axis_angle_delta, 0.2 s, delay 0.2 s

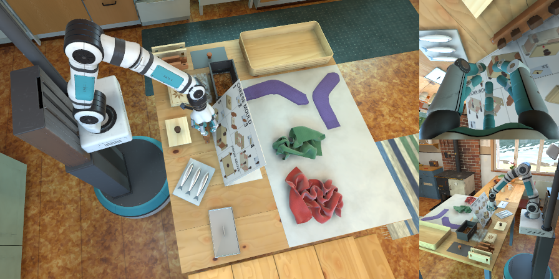R 502 -153 163, 12 -28 -95, 98 -14 17, 32, tips 0 -24 146, 23 -7 147, 14 19 146, -14 19 147, -23 -7 147. Base. Camera 335 -633 1252, 14 36 -92, 95 -32 2

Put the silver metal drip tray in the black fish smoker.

position: -2.4 -10.4 0.0; rotation: -0.72 -0.70 0.04 2.3; gripper: 3.2; thumb: 0.0 0.0 0.0; index: 0.0 0.0 0.0; middle: 0.0 0.0 0.0; ring: 0.0 0.0 0.0; little: 0.0 0.0 0.0
base: 0.0 0.0 0.0
